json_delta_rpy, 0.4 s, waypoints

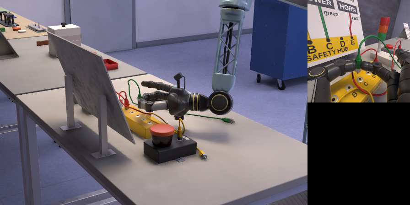R 838 357 101, 93 -36 -4, -36 -93 0, 6, tips 0 -17 158, 30 96 176, 0 13 160, -30 95 175. Camera 1030 1958 647, -14 -94 -33, -99 15 0

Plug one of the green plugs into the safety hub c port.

{"arm": {"position": {"x": 10.9, "y": -14.0, "z": -7.0}, "rotation": {"roll": 0.1, "pitch": 0.0, "yaw": 0.1}, "grip": 0.00, "thumb": {"thumb_x": 0.0, "thumb_y": 16.4, "thumb_z": -10.5}, "index": {"index_x": 0.0, "index_y": -0.7, "index_z": 0.6}, "middle": {"middle_x": 0.0, "middle_y": -28.0, "middle_z": -21.0}, "ring": {"ring_x": 0.0, "ring_y": -0.4, "ring_z": 0.4}}}
